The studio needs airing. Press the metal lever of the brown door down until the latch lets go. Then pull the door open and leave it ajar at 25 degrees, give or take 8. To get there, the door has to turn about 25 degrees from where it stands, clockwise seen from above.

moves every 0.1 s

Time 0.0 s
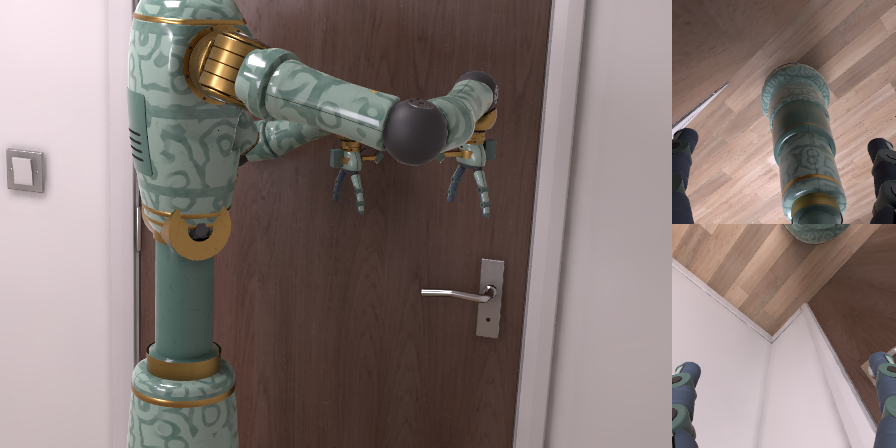C514 R553594671500600501456499590083t500451596i500549597e525557614 L508612739500600500545500410083t500550596i500451597e453591760

R498499500 L498499500
L498500500
L499502500
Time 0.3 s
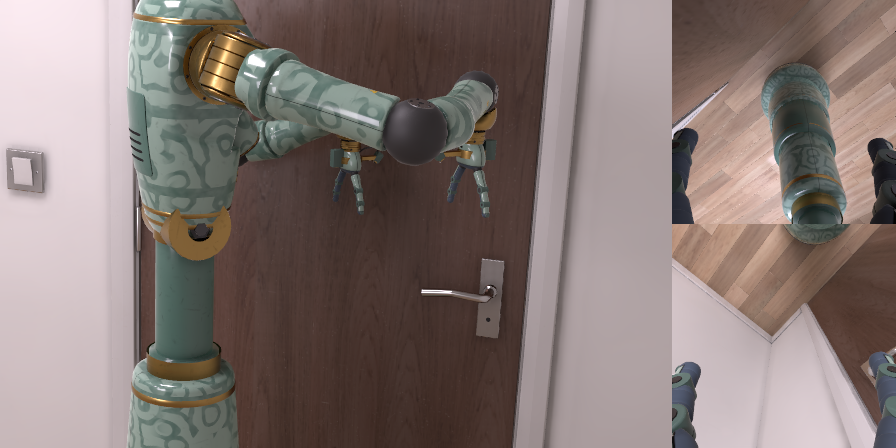C514 R553594671500600501456499590083t500451596i500549597e525557614 L508612739500600500545500410083t500550596i500451597e452591760

Re501504502 L499505500e502505500
R499498500e502507502 L499508500e502510500
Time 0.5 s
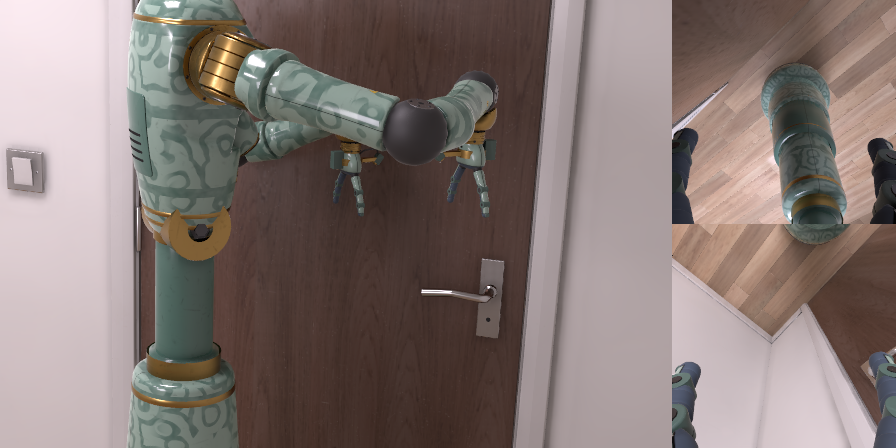C514 R553594671500600501456499590083t500451596i500549597e525558614 L508613739500600500544500410083t500550596i500451597e452592760

Re502509503 L498511500e502512500
Re502509503 L498512500e501513500
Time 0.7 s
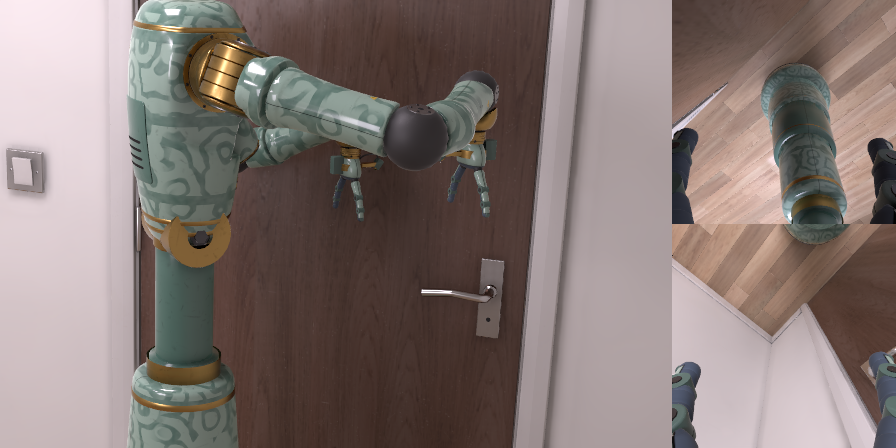C514 R553594671500600501456499590083t500450596i500549597e526559614 L508616739500600500545500410083t500550596i500451597e453595760

Re503510503 L498515500e501515501
Re503512503 L499517500e502518501
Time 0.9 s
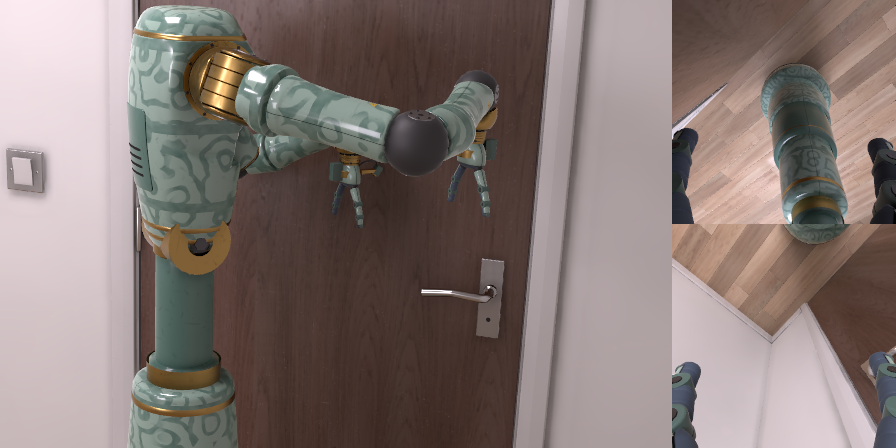C514 R553594671500600501456499590083t500450596i500549597e526561614 L508619739500600500545500410083t500550596i500451597e452598760

Re503513504 L499518500e502520500
Re503513504 L499519500e501520500
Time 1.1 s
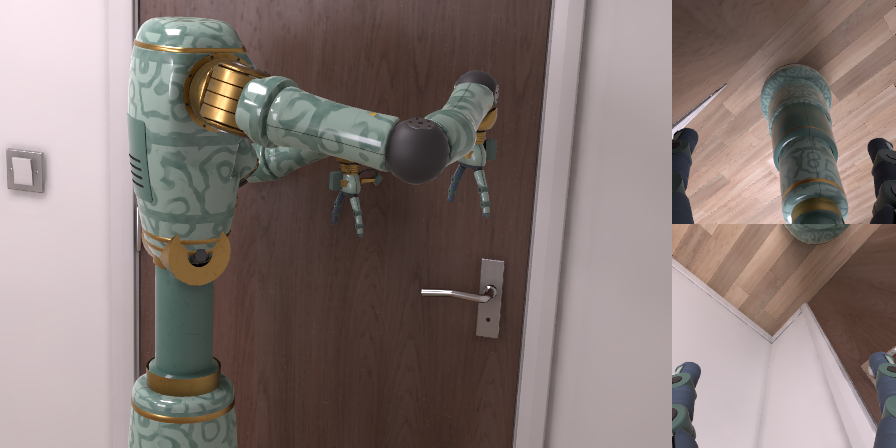C514 R553594671500600500456499590083t500450596i500549597e526564615 L508623739500600500545500410083t500550596i500451597e453603760

Re503513504 L498521500e501520500
Re503513505 L498522500e501521501
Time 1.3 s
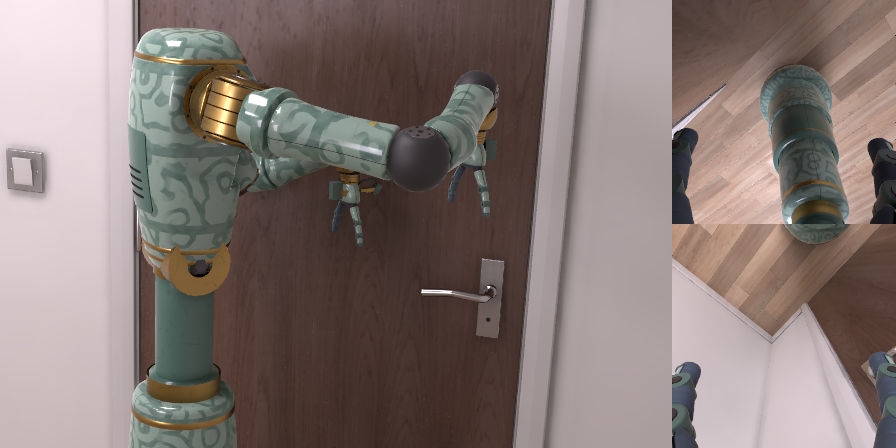C514 R553594671500600501456499590083t500450596i500549597e527567615 L508628739500600500545500410083t500550596i500451597e453607760

Re504514505 L498521500e501522501
Re504514506 L499520500e502522500
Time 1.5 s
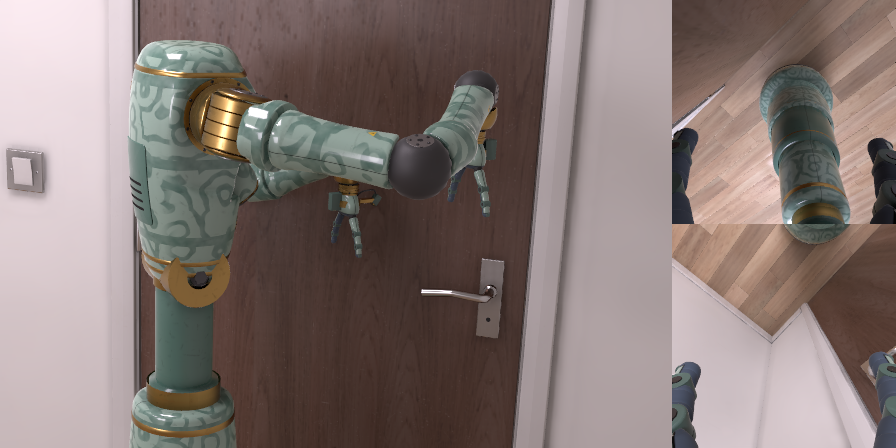C514 R553594671500600501456499590083t500450596i500549597e528570616 L508633739500600500544500410083t500550596i500451597e453612760

Re503514506 L499520500e502521500
Re503513506 L499519500e502520501
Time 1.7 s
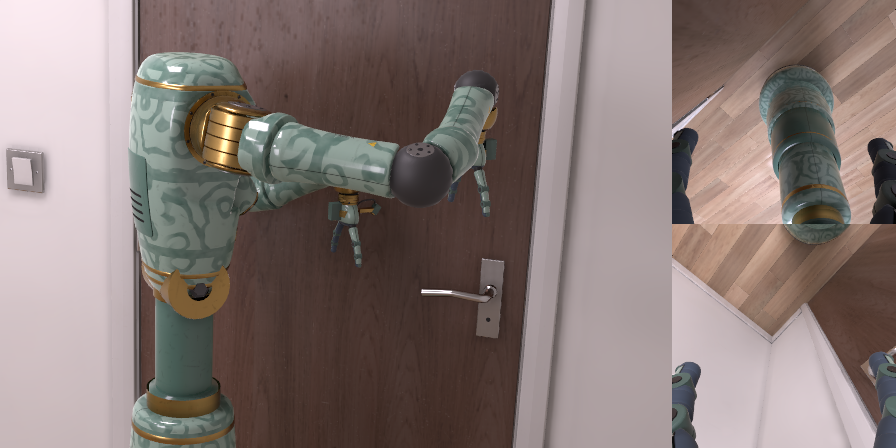C514 R553594671500600501456499590083t500450596i500549597e528573617 L508637739500600500544500410083t500550596i500451597e453616760

Re503512506 L498517500e501518501
Re503510505 L498515500e501516501
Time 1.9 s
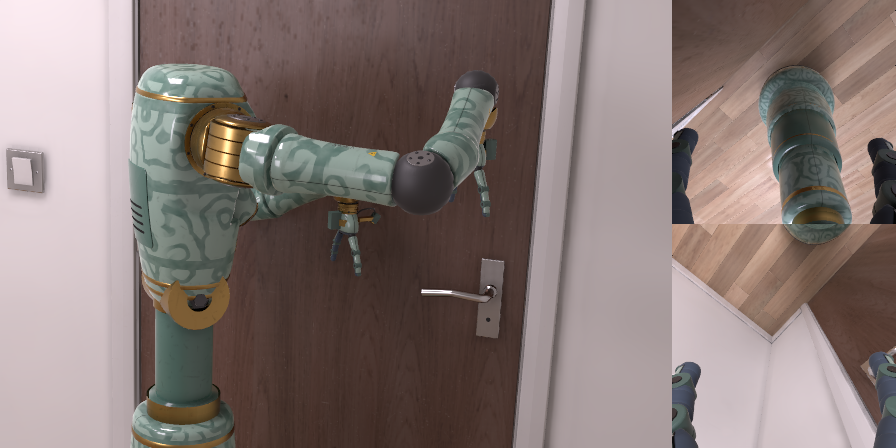C514 R553594671500600501456499590083t500450596i500549597e529575618 L508641739500600500544500410083t500550596i500451597e453620760

R498500500e502508505 L499513500e501513500
Re502506504 L499511500e501511500
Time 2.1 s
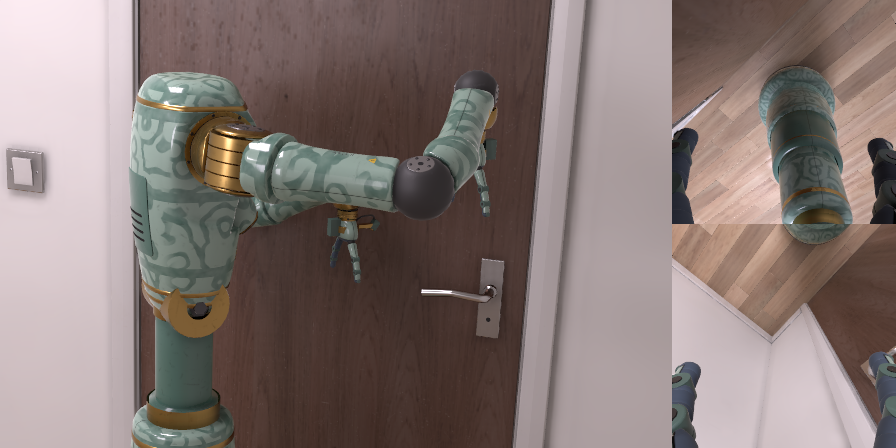C514 R553594671500600501456499590083t500450596i500549597e529577618 L508644739500600500544500410083t500550596i500451597e453623760

Re501503503 L499509500e501509500
L498506500e501506501
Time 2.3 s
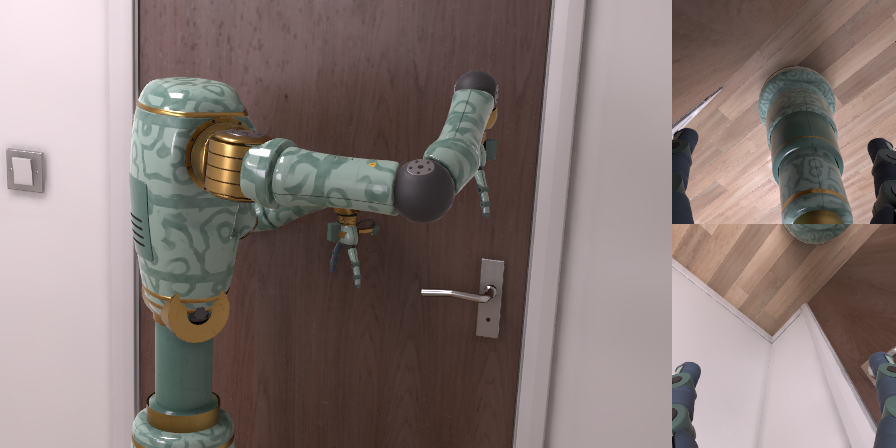C514 R553594671500600500456499590083t500450596i500549597e529578619 L508646739500600500544500410083t500550596i500451597e453626761

hold
hold
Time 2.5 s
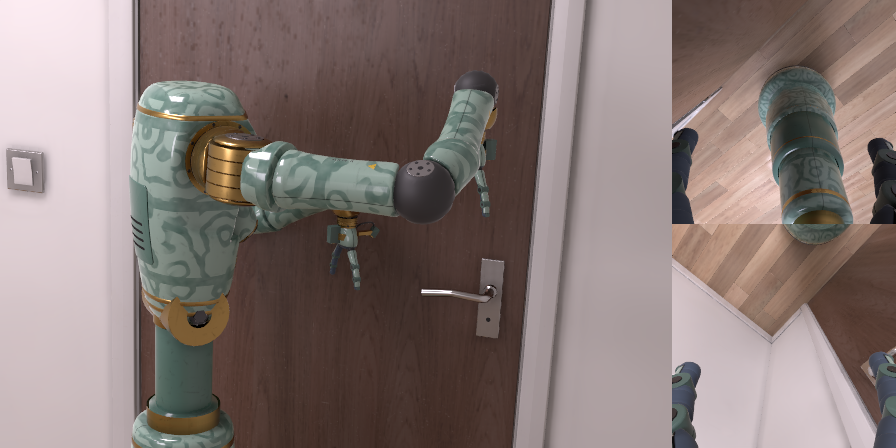C514 R553594671500600501456499590083t500450596i500549597e529578619 L508647739500600500544500410083t500550596i500451597e453626761

R498500501t500501500i500499500 L498501500t500499500i500501500
R498503505501502500500t500509500i500488500e501497502 L494503498t500490500i500512500
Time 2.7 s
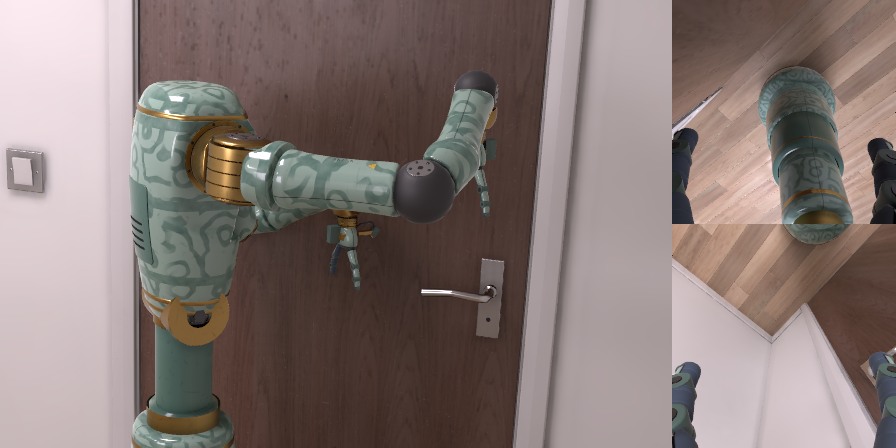C514 R553594671500600501456499590083t500451596i500549597e529578619 L508647739500600500545500410083t500549596i500451597e453626761

R498508511501505500500t500512500e501495504 L487506496t500488500e491500505
R497514521502509501500t500511500i500489500e503495510 L477511492t500489500i500511500e482497511
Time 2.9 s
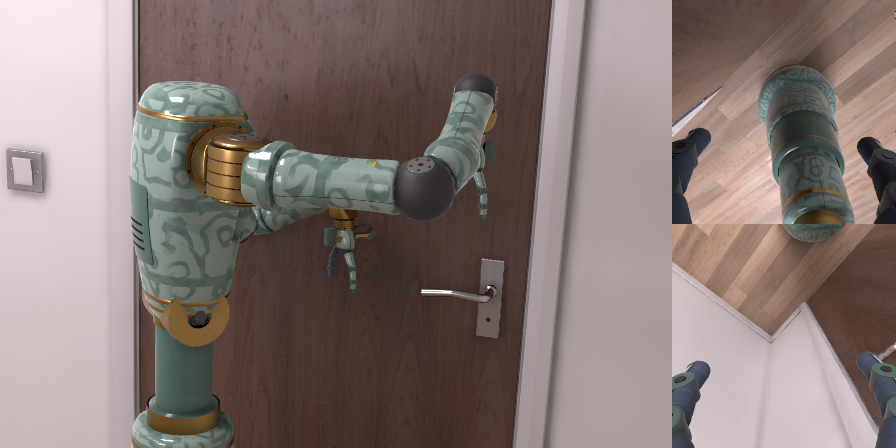C514 R553596673500600501459499591071t500458597i500540597e530577619 L506648738500600500545500410071t500542597i500460597e451627762

R496520532504512501500t500504501i500494501e505500517 L467516489t500492499i500510499e474496513
R496525539505515501500t500517500i500474498 L459520486t500494500i500511500e468501509
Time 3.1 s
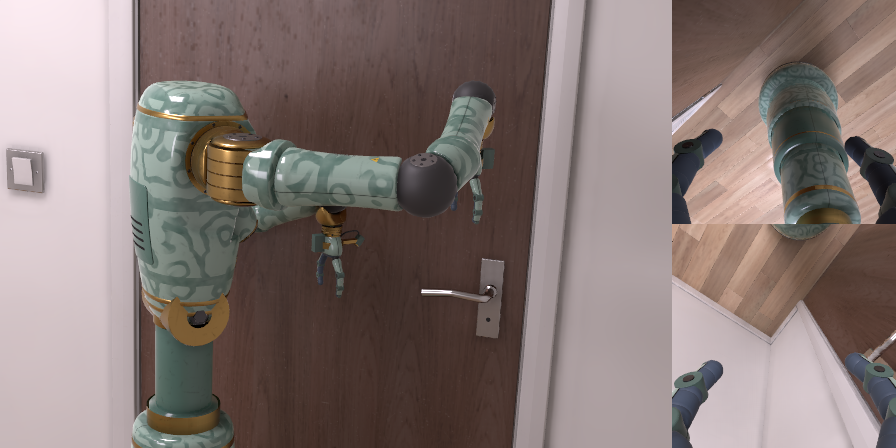C514 R553600680499600504467496594062t500463597i500536597e531577622 L499652736500600500545500410061t500536597i500464597e445626765

R496528541505516502500t500499499i500499499 L456521484t500495500i500504500e464504504
R496528542505517502500t500498499 L456522483t500495500i500505500
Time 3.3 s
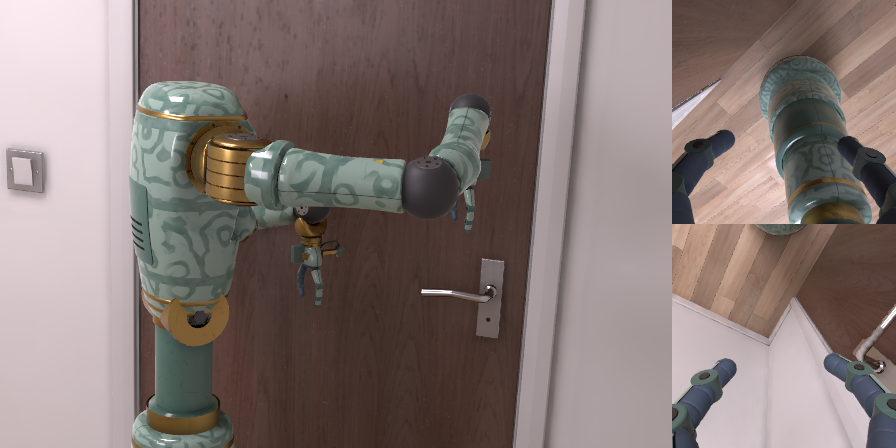C514 R552606689498600508478492597042t500471597i500523597e532579628 L490656733500600500545500410052t500533597i500470597e438627766

R496528542505517502500t500493499 L456522483t500496500i500501500
R496528542506517502500 L455522484t500495500i500517497
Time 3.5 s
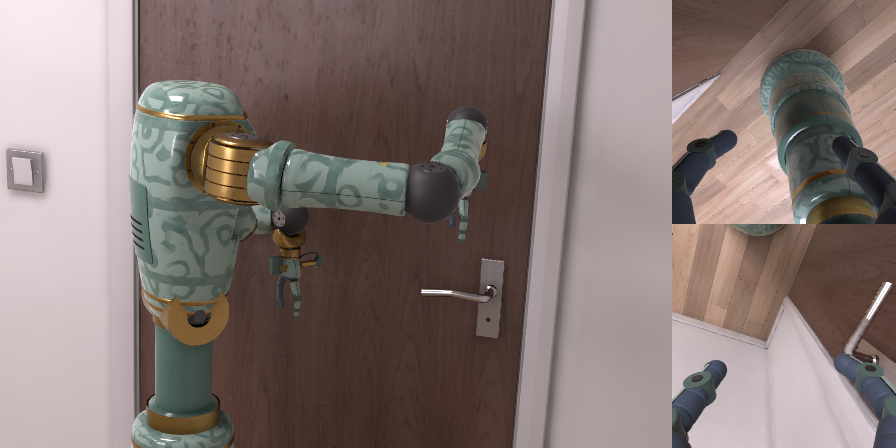C514 R552612698498599512491488599058t500464597i500533597e533582634 L481661730500600500544500410048t500530596i500471597e430627766

R497528542506517502500i500503500 L455522484t500499500i500502500
R497528542505517501500 L456522484t500499500
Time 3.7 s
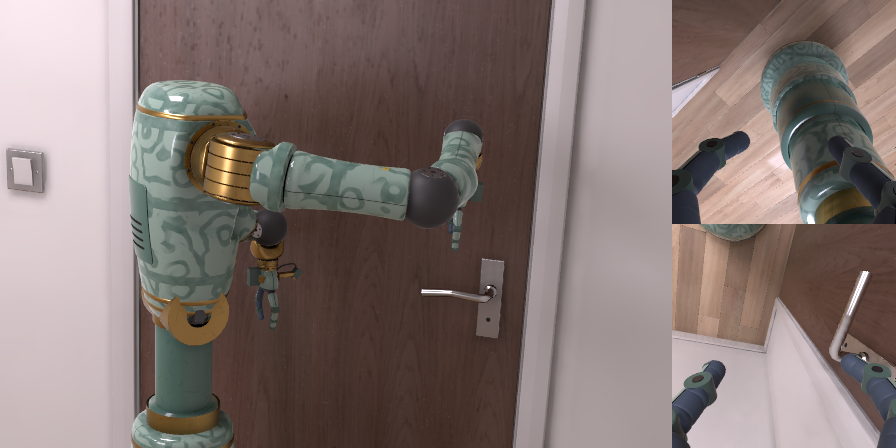C514 R552618707498599516504484599060t500464597i500535597e534586641 L471666727500600500545500410038t500528597i500479596e421627766

R496528541505517501500 L457522484t500499500
R496526538505516502500 L459521484e467496492
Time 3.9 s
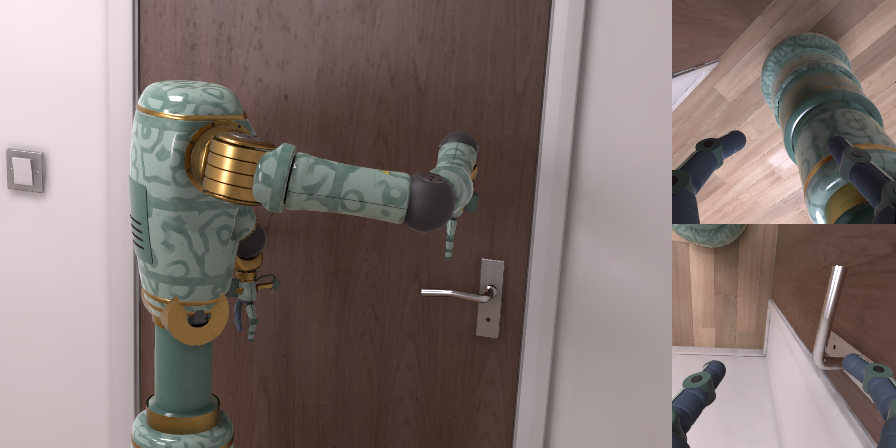C514 R552624716500598520517481597061t500464597i500536597e533589648 L462671724500600500545500410042t500528597i500475597e414626765

R497523534505514502500 L463519485e468498488
R498517525504510501500 L473513489e475498489
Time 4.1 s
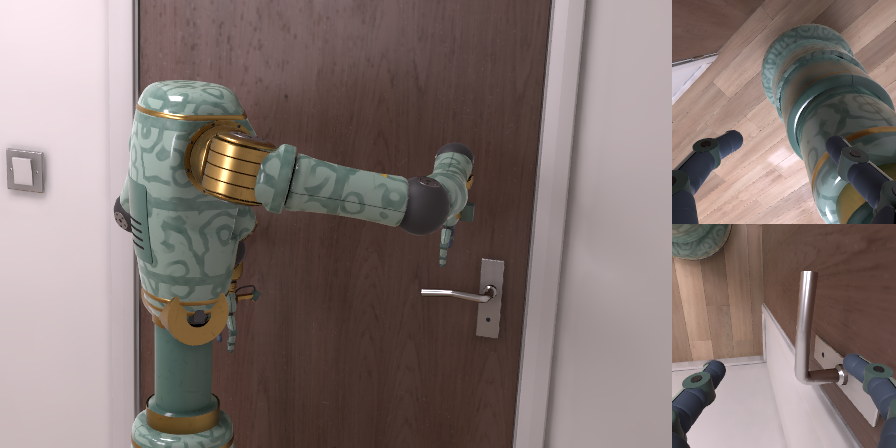C514 R552629724500597523527478594061t500464597i500536597e532592654 L454675721500600500545500410042t500527597i500474597e407625763

R498511515502506500500 L483508493e485498493
R499504506 L492503496e493499497
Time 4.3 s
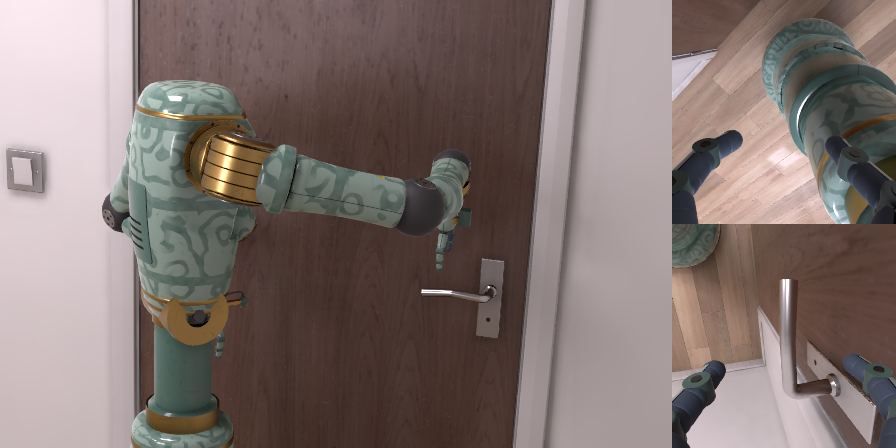C514 R551632728501597525532476592061t500464597i500536597e531593657 L450677720500600500544500410042t500527597i500474597e403625761

hold
hold
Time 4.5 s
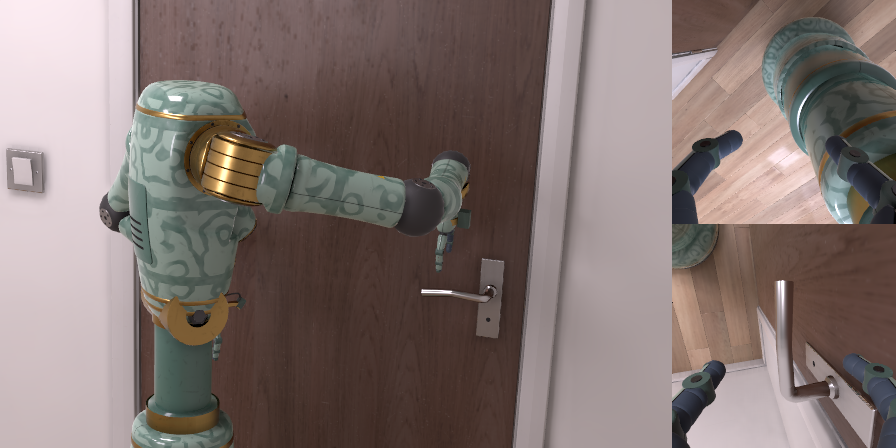C514 R552632729502597525532476592061t500464597i500536597e531593658 L449677719500600500544500410042t500527597i500473597e403625761

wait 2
L499500499
R499499497
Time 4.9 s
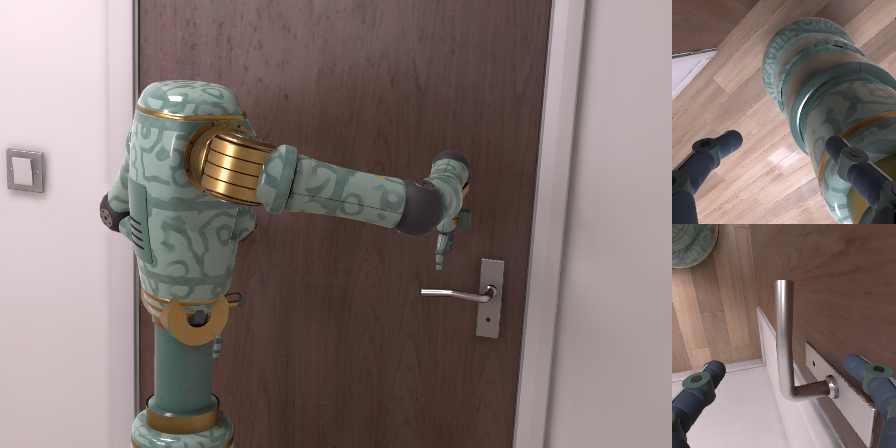C514 R552632728502597525532476592061t500464597i500536597e531593658 L449677719500600500545500410042t500527597i500473597e403625761

R498499497
hold
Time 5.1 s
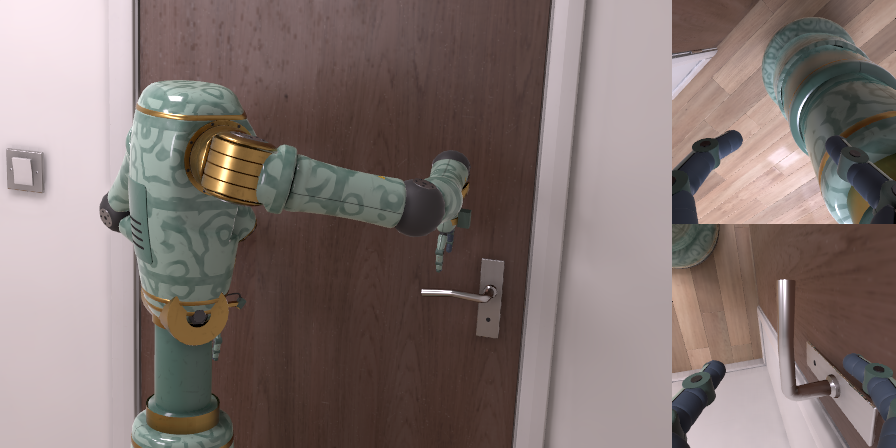C514 R551632728502597525532476592061t500464597i500536597e531593657 L449677719500600500545500410042t500527597i500473597e403625761

R499499499
hold
R499500499t500507500i500494500
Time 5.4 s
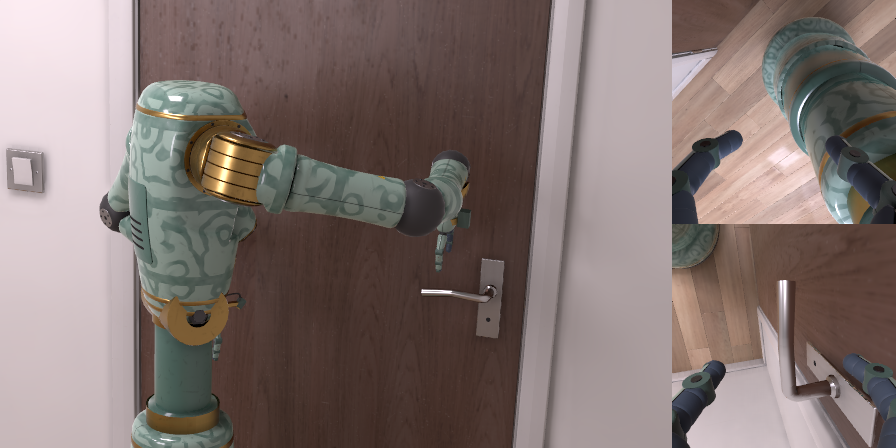C514 R551632728502597525532476592060t500464597i500536597e531593657 L449677719500600500545500410042t500527597i500473597e403625761

R499507502t500513500i500488500
R500516505i500488500
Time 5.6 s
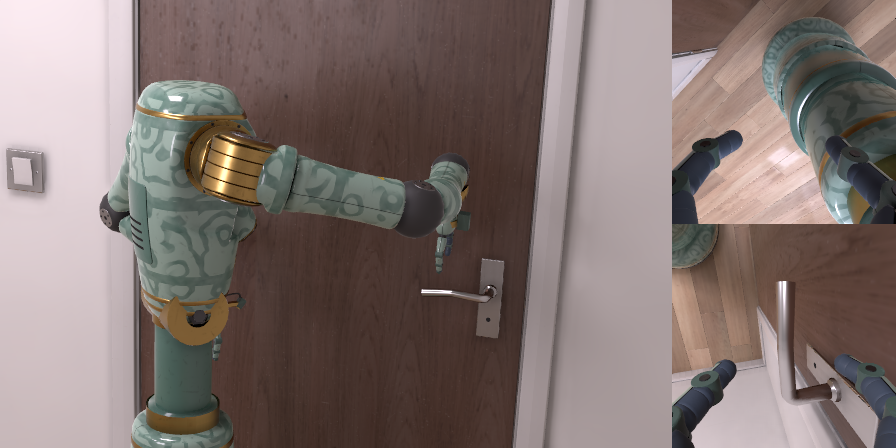C514 R551634729502597525532476592045t500472597i500529597e531594658 L449677719500600500545500410042t500527597i500473597e403625761

R500525508i500488500
R499531509501501500500i500488500
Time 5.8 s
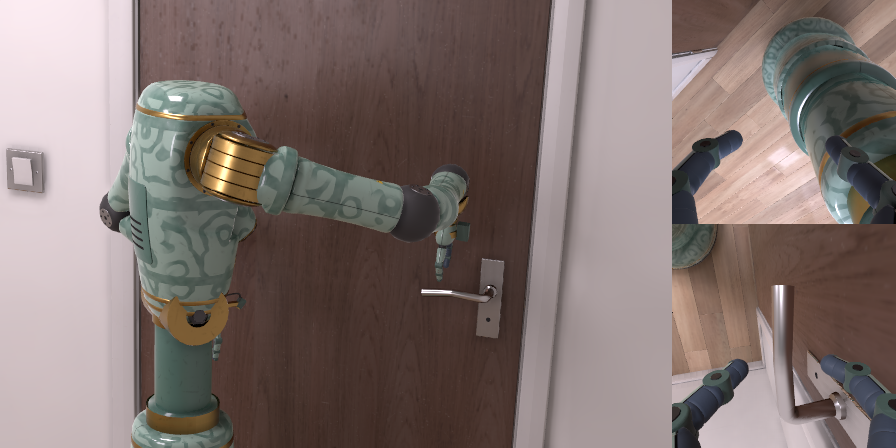C514 R552640731502597525532476592035t500476597i500523597e530596660 L449677719500600500545500410042t500527597i500473597e403625761

R499535509t500502500i500488500
R499536508t500512500i500490500
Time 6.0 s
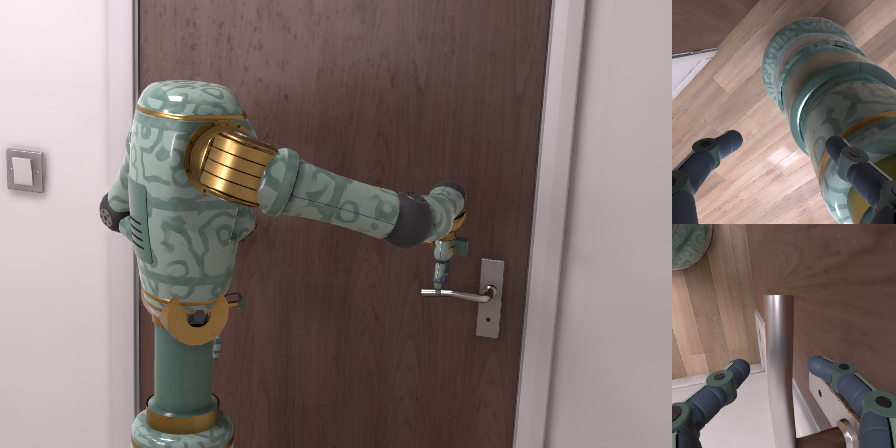C514 R552648733502597525533476591027t500477597i500516597e528600663 L449677719500600500545500410042t500527597i500473597e403625761

R498535507t500512500i500495500
R498532505t500504499i500493498
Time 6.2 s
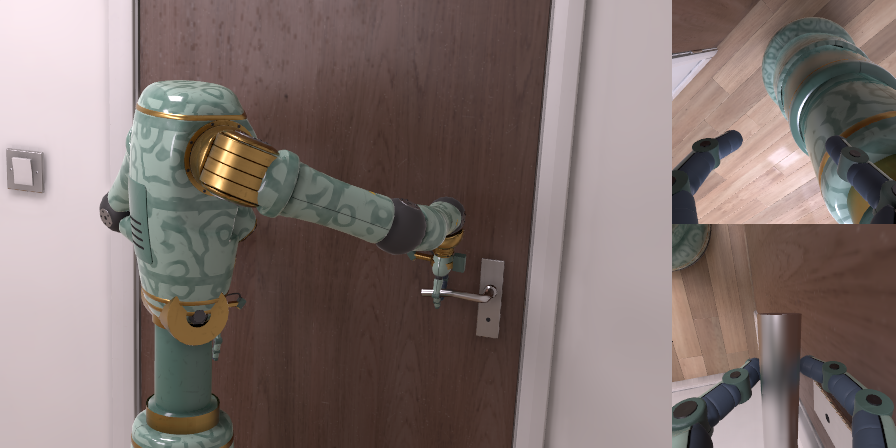C514 R552656735502597525533476591015t500487597i500512597e525603666 L449677719500600500545500410042t500527597i500473597e403625761

R499526503t500513494i500477489
R500521502500500498500t500506498i500492497
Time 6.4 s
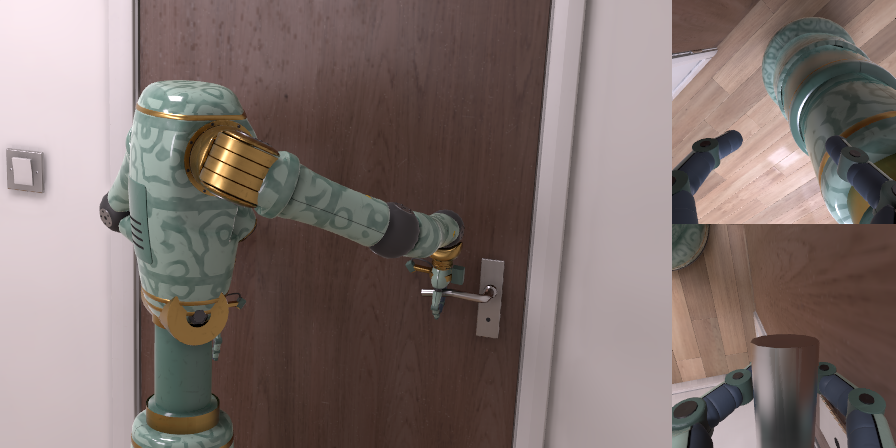C514 R552661736502597525533476591000t500491594i500502593e523605669 L449677719500600500545500410042t500527597i500473597e403625761

R502517500499500494500t500514495i500486493
R504513498497500490500t500497503i500510505
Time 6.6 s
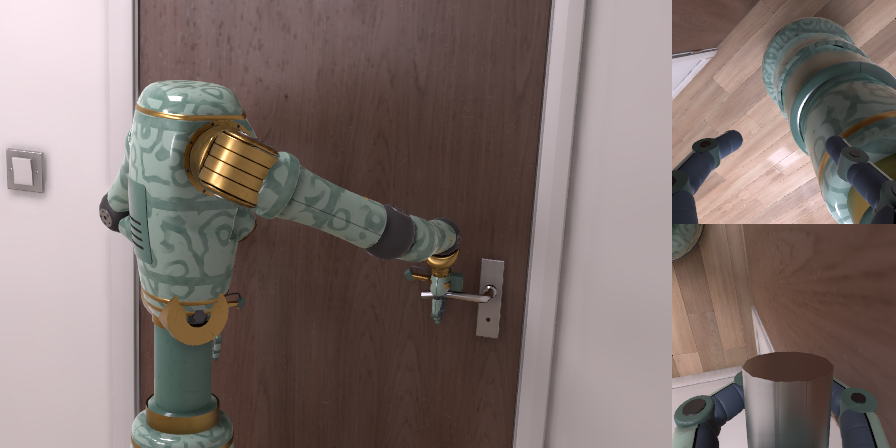C514 R552665736507597524532475592000t500494594i500501593e522607671 L449677719500600500545500410042t500527597i500473597e403625761

R506514497496500487500
R509515497495500484500
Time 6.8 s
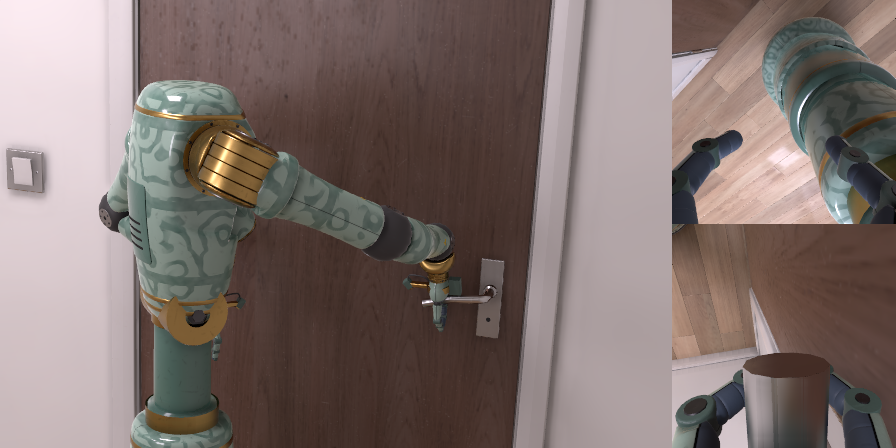C514 R554667735517596520529475592006t500490596i500507596e521607672 L449677719500600500544500410042t500527597i500473597e403625761

R510514496495500483500i500505501
R511513495495500483500
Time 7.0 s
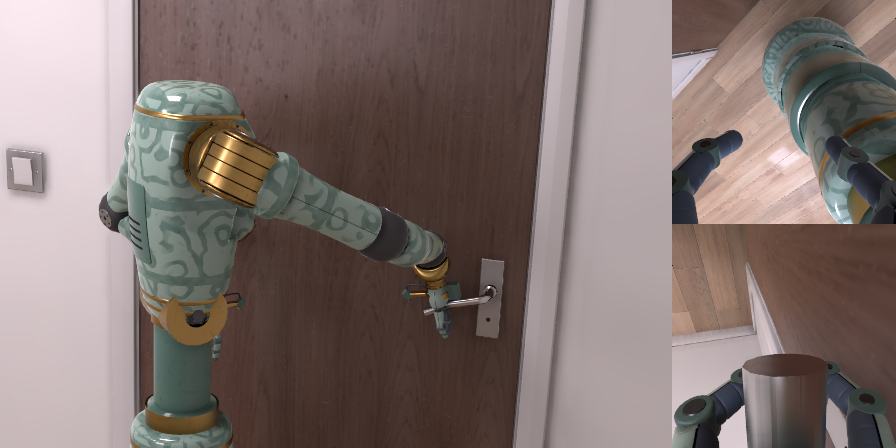C514 R556670735529594516526476593009t500489597i500510597e520608673 L449677719500600500544500410042t500527597i500473597e403625761

R512512495495500484500
R513510495495500485500
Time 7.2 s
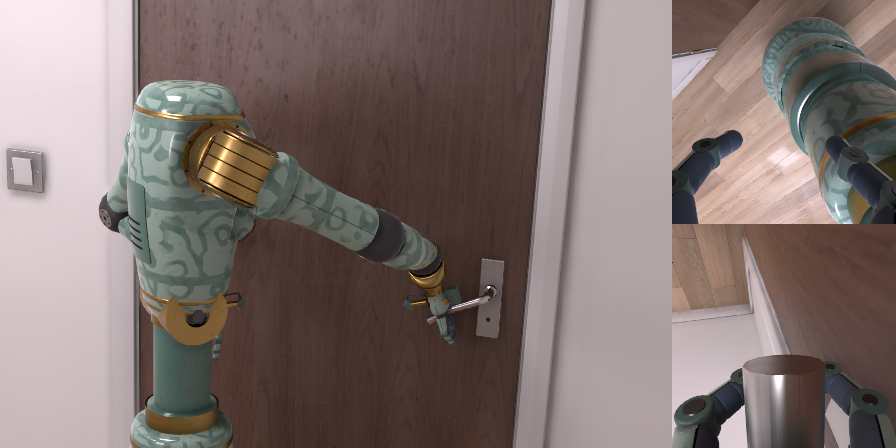C514 R559673734540591513523477594010t500489597i500510597e518609674 L449677720500600500545500410042t500527597i500473597e403625761

R510507495496501488500
R507505494498501492500
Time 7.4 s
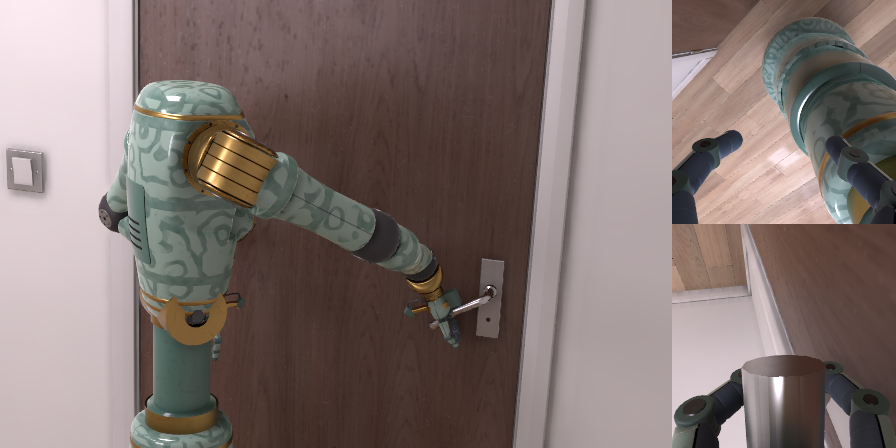C514 R560674733547587510522477595010t500489597i500510597e517610676 L449677720500600500545500410042t500527597i500473597e403625761

R502504489499502497500
R498502483499503499500
